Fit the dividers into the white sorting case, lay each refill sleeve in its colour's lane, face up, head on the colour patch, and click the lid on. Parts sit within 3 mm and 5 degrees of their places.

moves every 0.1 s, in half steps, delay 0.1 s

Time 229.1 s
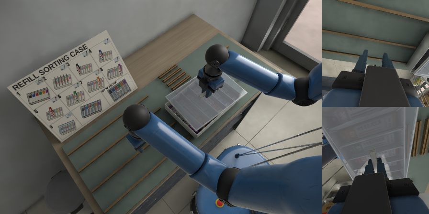C561 R539688365500600500437500578013e613648343 L477683310500600500575500566044e541648268

R497498497
hold
hold
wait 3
R500500500
R501504498498500499500
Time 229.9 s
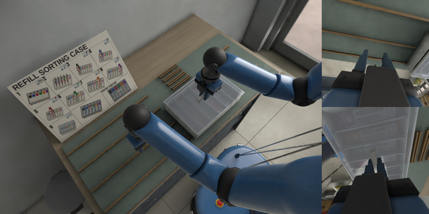C561 R538688364500600500435500576013e612648343 L477683310500600500575500566044e541648268

R501508498
R500510500
R500510500
R500510500
R503510499
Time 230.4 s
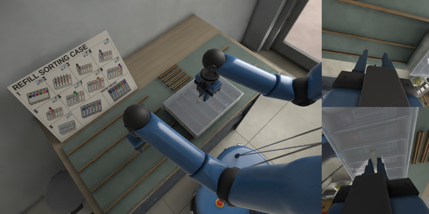C561 R538691364500600499435501576013e613649343 L477683310500600500575500566044e541648268

R503508499
R500506500
hold
hold
hold
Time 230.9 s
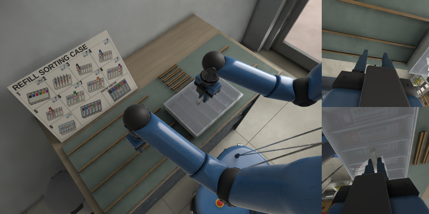C561 R538692364500600500435500576013e613649342 L477683310500600500575500566044e541648268

R500506500
R500512500
R500516500
R500522500
R500524500
R500524500
hold
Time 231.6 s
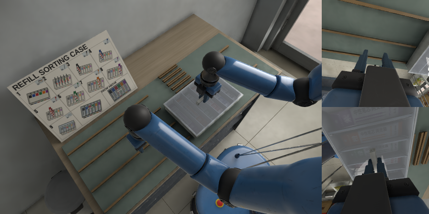C561 R538692364500600500435500576013e613648343 L478683310500600500576500566044e541648268

R502526501
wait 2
R502512501
R502502501498500499527
R500498500
L500498500
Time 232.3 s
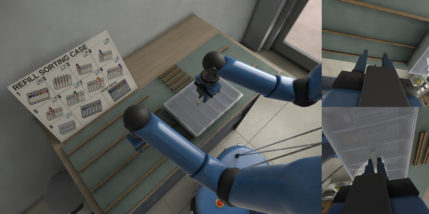C561 R538692364500600499435501576013e613649342 L477684310500600500575500566044e541648268

hold
hold
hold
hold
hold
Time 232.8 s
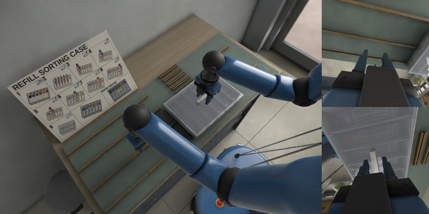C561 R538692364500600499435501576040e613649343 L477683310500600500575500566044e541648268

R502496501
R500480500501500503500
R502458501503500508500
R512440507505502518500
R527432514509502525500
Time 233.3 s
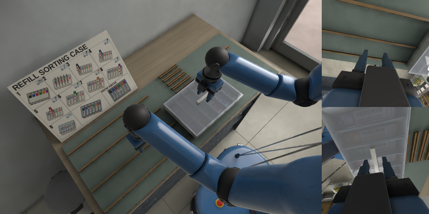C561 R539684365493600501435494576040e616649342 L477683310500600500575500566044e541648268

R552442520508502521500
R572460525508502512500
R565476521
R546486515502500501500
R522492509
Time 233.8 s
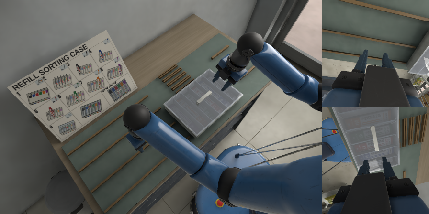C561 R554673370481598507437483576040e630650337 L477683310500600500575500566044e541648268

hold
hold
hold
hold
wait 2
R500502500
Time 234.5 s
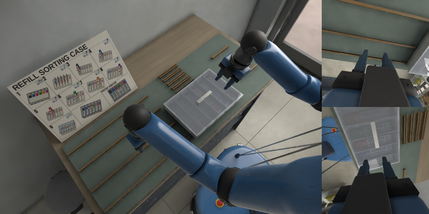C561 R554673371482598507437483576040e631650337 L477683310500600500575500566044e541648268

hold
hold
hold
hold
hold
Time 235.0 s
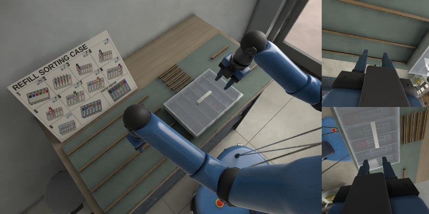C561 R554673371482598507437483576040e631650337 L477683310500600500575500566044e541648268

hold
hold
hold
hold
